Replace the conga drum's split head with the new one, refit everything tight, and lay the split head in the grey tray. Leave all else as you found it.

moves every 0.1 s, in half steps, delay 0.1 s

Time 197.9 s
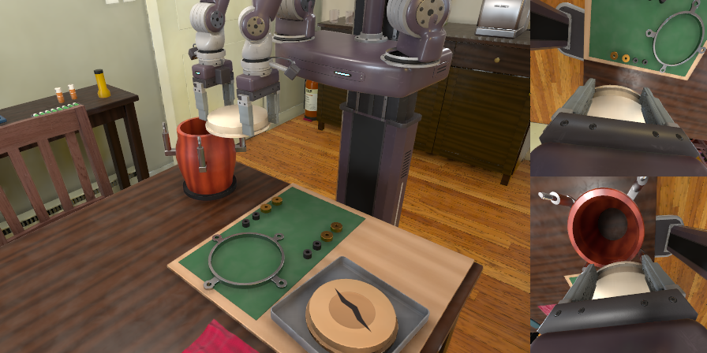C531 R466591487501600500564500577079e497480519 L494589461502600499435501424080e533476466

R411496555 L402498570
R425498547 L414498563
R446500535 L434498549
R469498518 L458498534
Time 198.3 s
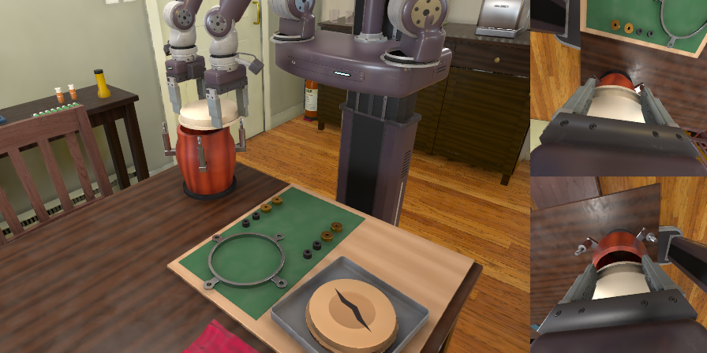C531 R449591498500600500564500576079e488482523 L477590472502600499435500424080e524484473

R491498504
L493496510502504504500
hold
hold
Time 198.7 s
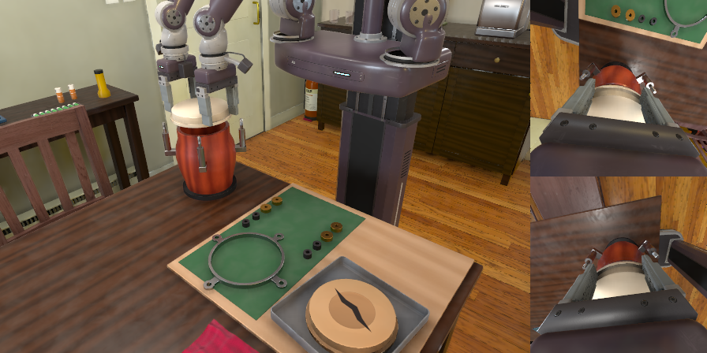C531 R443591502500600500564500576079e485483524 L471590476502600499436500424080e521486475

hold
R506500493 L494500507
R506504493 L496504506
R507512492 L496510506
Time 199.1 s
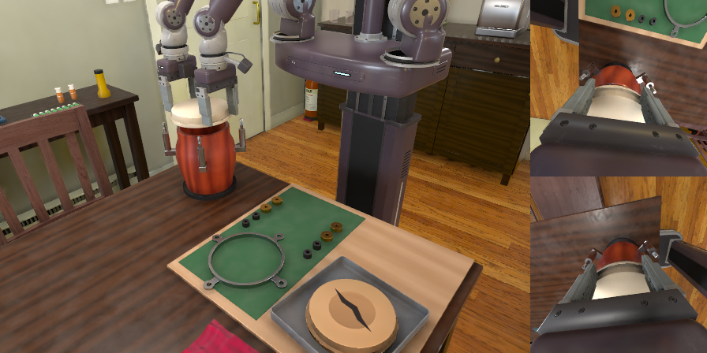C531 R442591502500600500565500576079e485483524 L471590476502600499435500424080e521486475

R507518492 L497516508
R506524493 L497522508
R506526495 L497524508
R506528493 L497526508
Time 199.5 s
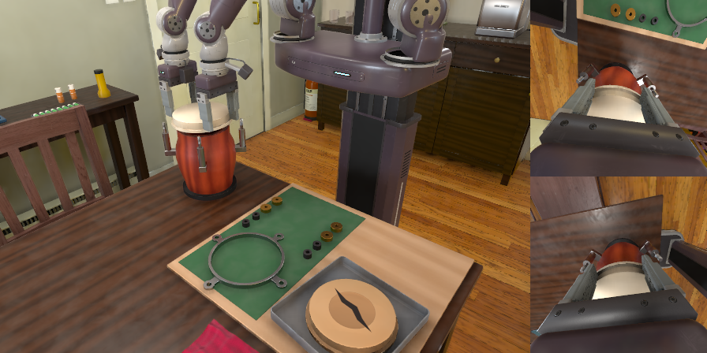C531 R443595502500600501564500576079e483485523 L471594476502600499436500424080e520489475

R506528493 L497528508
R506528493 L497528508
R506526495 L497524508
R506520493 L497518508
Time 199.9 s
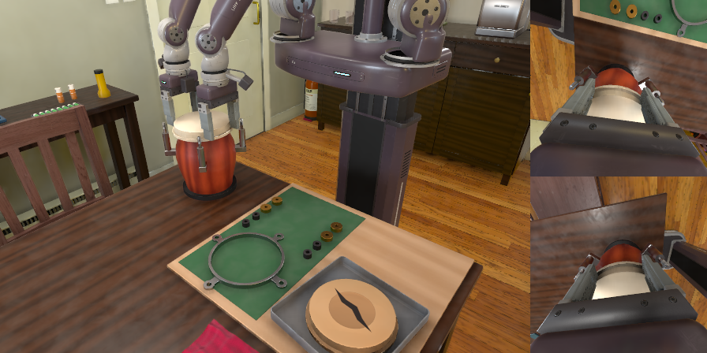C531 R443602502500600501564500577080e481489521 L471600476502600499436500424080e518493475

R506512493 L497512508
R506506493 L497506508
hold
hold
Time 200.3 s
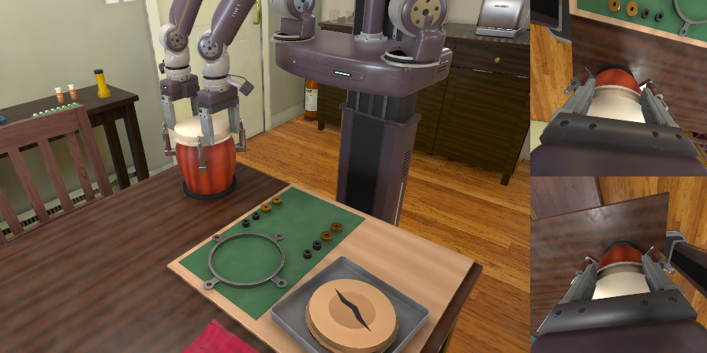C531 R443604502500600501564500577080e479491521 L470603476501600499436499424080e517495475

R500506500 L505504502
R495502504 L510502498
R494492505 L511490495
R497476503 L507474497
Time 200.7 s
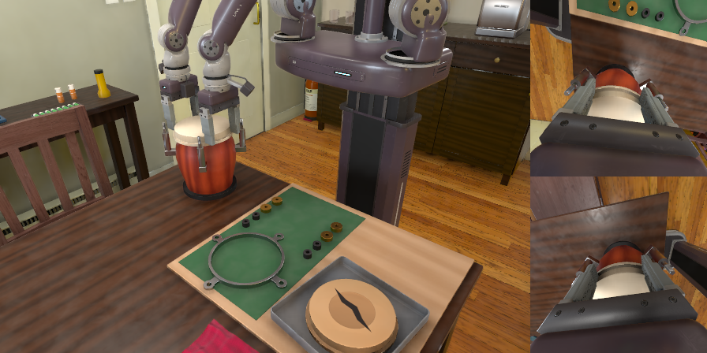C531 R442604502501600500565499576078e479491521 L471603476500600499435500424079e517494475

R501452502 L504452498
R505436498 L506440495
R514438476 L517444470
R521450449 L531458438
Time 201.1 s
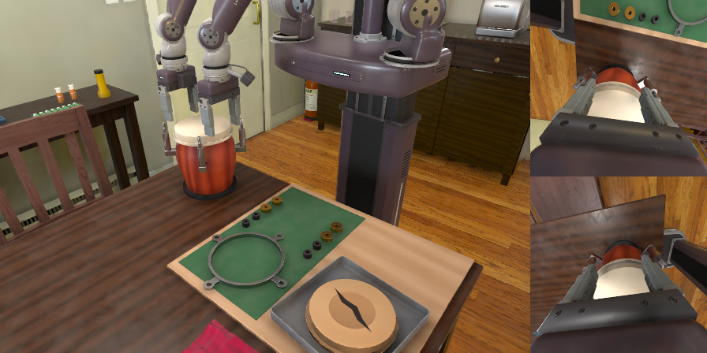C531 R441596503500600500566500575078e482486523 L471595475500600500434500425079e520488474

R529470417 L542478404500502500500
R538488393500502500500 L549494384
R544498384 L554504377500502500500
R546498383497502499500 L554506377
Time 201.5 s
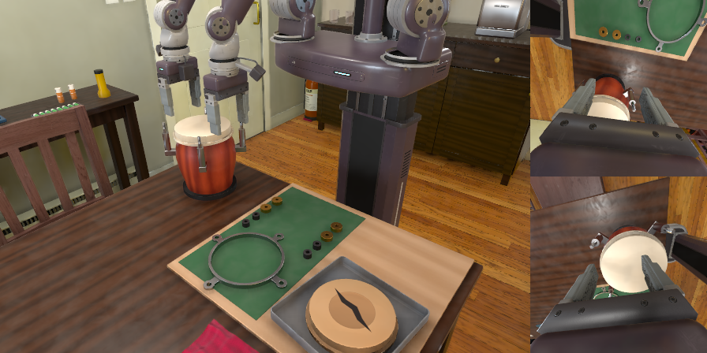C531 R446589487500600500566500575078e486483517 L479589458500600500433500425079e526482464

R546498383497502499500 L555510379
R546500383497502499500 L556516381499502498500
R548506382497502499500e513538435 L552524380e510508458
R548516382497502499500e514548433 L550530381497502499500e506512460
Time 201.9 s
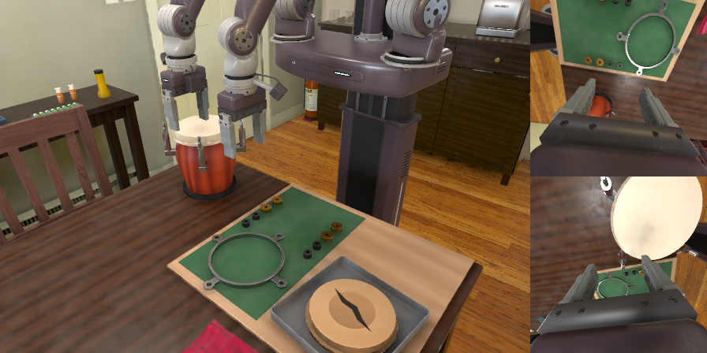C531 R454589466500600500567500574078e489487504 L489591436500600501433500426079e531482450

R544536388499502498500e508554424 L549540384498502501500e514534424
R541558396497502499500e502564420 L546548387500502500500e512546424
R536584414497502499500e502540455 L543564395500502500500e509562428
R531602431497502499500 L539576406497504499500
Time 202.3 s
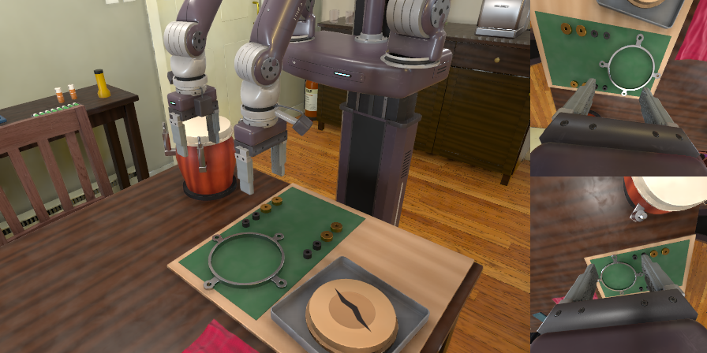C531 R463596440500600501569499573078e491498489 L500600408500600501432501427079e534488435

R523614448500504500500 L533590422
R519622463e506628469 L526602436e497554464
R514618476 L517608455498502501500
R509610487496502500500 L510606474
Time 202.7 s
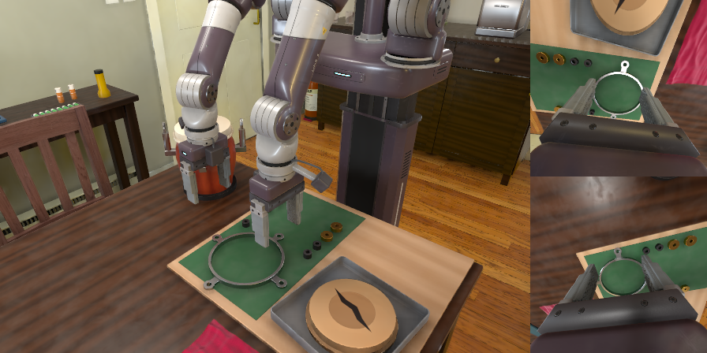C531 R468619428500600501570499571078e491518477 L506618391500600500430501428079e534504421

R506584493 L504584489498502501500
R505558498 L501558502
R502528499 L498528505
hold
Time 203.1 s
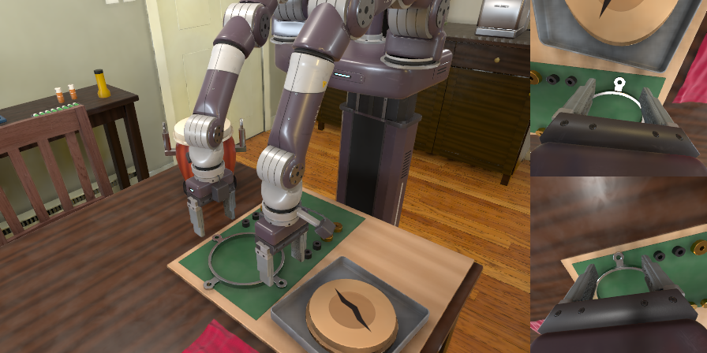C531 R470637425500600500571500571078e491535475 L507635387500600501429501429079e533520416

hold
hold
R500508504500502500460 L497508499500502500460
R500518504500504500500 L496518495500504500500
